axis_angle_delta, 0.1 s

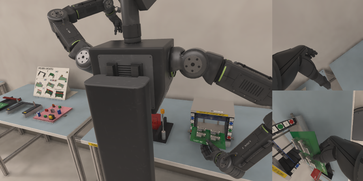R 199 -280 950, 82 52 25, 27 4 -96, 0, tips 12 35 105, 17 46 106, 3 44 106, -10 41 102, -23 41 92. L 544 299 1438, 0 0 -100, -100 0 0, 81, tips 13 10 103, 18 -89 104, 3 -89 105, -11 -90 102, -24 -88 86. Base. Camera -557 -259 1559, 84 36 -40, 36 -93 -9

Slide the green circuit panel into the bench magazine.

right position: 0.6 -0.8 0.0; rotation: -0.40 -0.50 -0.77 4.1; thumb: -0.1 1.2 -0.5; index: 0.0 -0.7 -0.2; middle: 0.0 -0.3 -0.1; ring: 0.1 -0.1 -0.1; little: 0.0 0.1 0.0
left position: 0.0 0.0 0.0
base: 0.0 0.0 0.0
